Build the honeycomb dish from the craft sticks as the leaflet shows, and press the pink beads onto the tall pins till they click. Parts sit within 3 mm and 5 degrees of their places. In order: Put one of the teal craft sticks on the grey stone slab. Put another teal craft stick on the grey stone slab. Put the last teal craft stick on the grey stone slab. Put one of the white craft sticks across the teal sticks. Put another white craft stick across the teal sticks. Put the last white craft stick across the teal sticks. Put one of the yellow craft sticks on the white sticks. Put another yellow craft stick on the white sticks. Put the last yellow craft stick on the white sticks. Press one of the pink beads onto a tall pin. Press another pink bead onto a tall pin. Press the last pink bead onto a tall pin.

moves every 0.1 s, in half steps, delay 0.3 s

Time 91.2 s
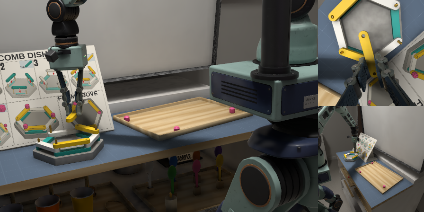C515 R430579533501600500401501511017e496461501

R464510485498504502500
R477508488498504502500
R489504494
hold
hold
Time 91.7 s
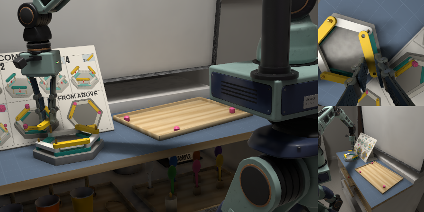C515 R419581527501600500401501516017e490471499

hold
R501502504
R499504506
R499506506
R500508502
R500510500
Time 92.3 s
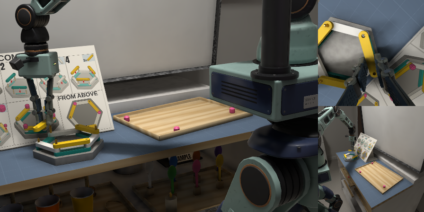C515 R418582527500600500401500517017e490472499

R500514498
R500516498
R500516500
R500516500
R500516500
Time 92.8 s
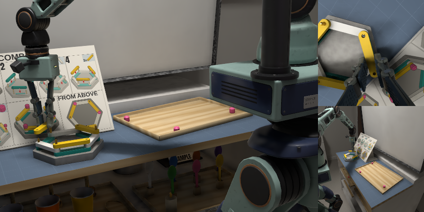C515 R418585528500600500401500517017e489473499

R500518500
R500518500
hold
hold
R500502500500498500510
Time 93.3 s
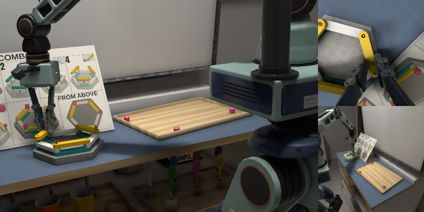C515 R418590528500600500401500517017e489476500

hold
hold
hold
R500496500
R500484500
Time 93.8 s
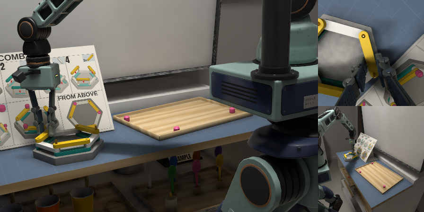C515 R418590528500600500401500516027e489476500

R502470502502502500500
R518454507500504500500
R537446513500506500500
R566456524500508500500
R587476529500510500500
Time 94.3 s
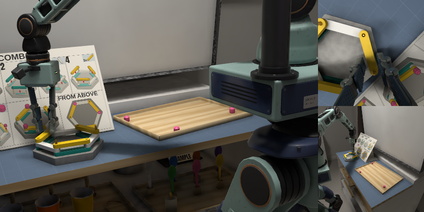C515 R419584528500600500401500517027e490471499

R601490535500512498500
R601496537500512498500
R596500542500514498500
R594500551500514498500
R584500561500514498500
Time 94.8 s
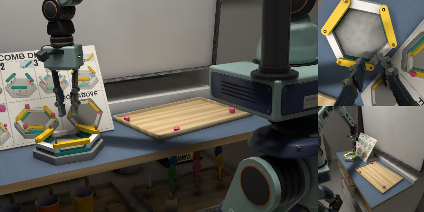C515 R439578535499600500403499525027e501453501

R574500573500514498500
R556500587500514498500
R540500598500514500500
R526504601500514500500
R518510602500514498500
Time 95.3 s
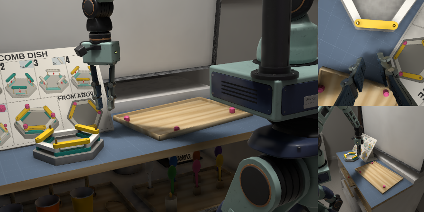C515 R462578552500600500407500538027e509447511

R516520593500512498500
R518528580500510500500
R518534560502508502500
R516536542502506502500
R513530524
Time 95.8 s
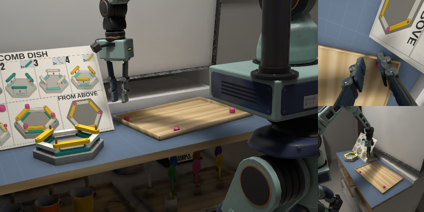C515 R468581578501600499413501549027e510457526

R509522515
R504512507
hold
hold
R500498500500502500500
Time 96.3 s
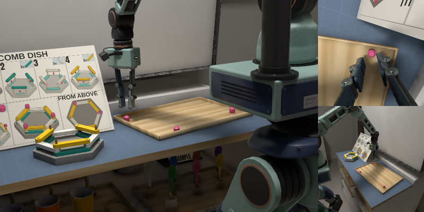C515 R472588587500600500415500552027e510462531

hold
R500500500
R500500500500498500500
R500502500500492500500
R500502500500486500500
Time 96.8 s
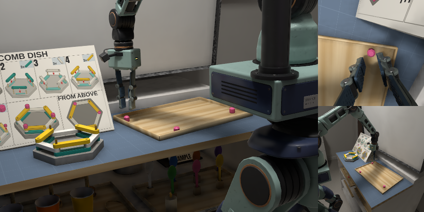C515 R472588587500600500415500553027e510462531

R500502500500478500500
R500500500500470500500
R498500500500464500500
R498502498500462500500
R500504498500462500500
